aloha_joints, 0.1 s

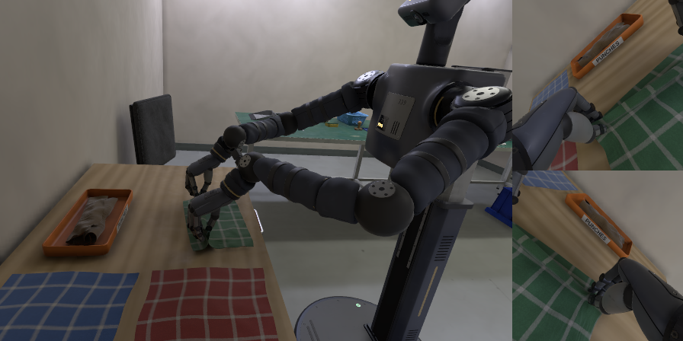R joints 53 31 -65 85 33 -60 43, 645 -131 837, 5 0 -100, 98 17 5, 0, tips 16 36 126, 23 50 126, 3 50 126, -12 47 122, -27 49 109. L joints 61 26 -78 86 29 -66 64, 631 82 837, 5 0 -100, -100 4 -5, 0, tips 15 -37 125, 20 -51 126, 4 -50 126, -12 -47 122, -28 -49 110. Torso joints 699. Base. Camera 650 769 1279, -19 -91 -36, -98 17 9
[1.061, 0.455, -1.362, 1.498, 0.502, -1.151, 1.121, 0.00, 0.015, -0.037, 0.125, 0.020, -0.051, 0.126, 0.004, -0.050, 0.126, -0.012, -0.047, 0.122, -0.028, -0.049, 0.110, 0.928, 0.537, -1.126, 1.479, 0.568, -1.051, 0.755, 0.00, 0.016, 0.036, 0.126, 0.023, 0.050, 0.126, 0.003, 0.050, 0.126, -0.012, 0.047, 0.122, -0.027, 0.049, 0.109, 0.699, 0.000, 0.000, 0.000]

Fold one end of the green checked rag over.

[1.046, 0.489, -1.359, 1.589, 0.434, -1.174, 1.175, 0.00, 0.016, -0.056, 0.119, 0.020, -0.040, 0.122, 0.004, -0.045, 0.124, -0.012, -0.047, 0.122, -0.028, -0.049, 0.110, 0.901, 0.576, -1.114, 1.571, 0.505, -1.050, 0.808, 0.00, 0.016, 0.056, 0.119, 0.020, 0.039, 0.121, 0.004, 0.044, 0.124, -0.012, 0.047, 0.122, -0.027, 0.049, 0.109, 0.699, 0.000, 0.000, 0.000]
